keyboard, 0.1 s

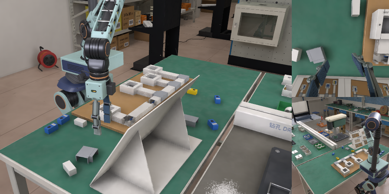R -148 522 825, 0 100 0, 27 0 96, 72. Base. Camera 613, 1 45 89, 100 -2 0

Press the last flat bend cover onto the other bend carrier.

B 0 -15 -0.1
